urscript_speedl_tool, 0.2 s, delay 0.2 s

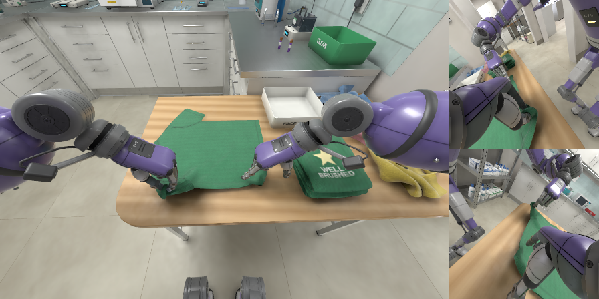R 112 369 200, 0 100 0, -100 0 -4, 72, tips 15 -12 123, 15 105 124, 6 44 74, -10 40 66. L -139 335 152, 1 100 -9, -100 0 -4, 0, tips 16 -38 123, 17 -54 124, 7 -45 63, -10 -43 56. Base. Head 0 52. Camera 1205, 0 78 62, 100 0 0

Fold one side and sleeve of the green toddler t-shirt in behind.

speedl(in_tool([0.000, 0.000, 0.000, 0.00, 0.00, 0.00]), a=5) # right
rq_move(64) # right
set_thumb([0.000, 0.000, 0.000]) # right
set_index([0.000, 0.000, 0.000]) # right
set_middle([0.000, 0.000, 0.000]) # right
set_ring([0.000, 0.000, 0.000]) # right
speedl(in_tool([0.000, 0.000, 0.000, 0.00, 0.00, 0.00]), a=5) # left
rq_move(255) # left
set_thumb([0.000, 0.000, 0.000]) # left
set_index([0.000, 0.000, 0.000]) # left
set_middle([0.000, 0.000, 0.000]) # left
set_ring([0.000, 0.000, 0.000]) # left
set_base([0.000, 0.000, 0.00])
set_head([0.00, 0.00])
